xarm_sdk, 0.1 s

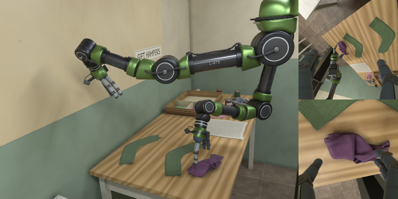R 365 155 876, -1 -8 -100, -9 -99 8, 118, tips 0 -68 146, 12 67 147, -12 67 147. L 717 334 1217, -42 -22 -88, 76 -61 -21, 126, tips 0 75 145, 12 -74 146, -12 -74 146. Base. Camera 38 1169 1500, 49 -82 -29, -87 -48 -8
right.set_servo_cartesian([364.5, 155.2, 875.9, 175.2, 0.0, -5.2])
right.set_gripper_position(796)
right.move_thumb(0.0, -68.4, 145.7)
right.move_index(11.5, 66.7, 146.6)
right.move_middle(-11.5, 66.9, 146.5)
left.set_servo_cartesian([717.2, 334.0, 1216.5, -166.7, 25.3, 56.9])
left.set_gripper_position(850)
left.move_thumb(0.0, 75.4, 145.1)
left.move_index(11.5, -74.4, 146.4)
left.move_middle(-11.5, -73.7, 146.3)
base.move(0.0, 0.0, 0.0)

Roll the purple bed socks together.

right.set_servo_cartesian([367.4, 169.9, 870.7, 175.2, 0.0, -3.2])
right.set_gripper_position(799)
right.move_thumb(0.0, -68.3, 145.7)
right.move_index(11.5, 67.1, 146.5)
right.move_middle(-11.5, 67.6, 146.9)
left.set_servo_cartesian([717.2, 334.2, 1216.4, -166.7, 25.3, 56.9])
left.move_thumb(0.0, 75.0, 145.1)
left.move_index(11.5, -74.3, 146.5)
base.move(0.0, -0.1, 0.0)
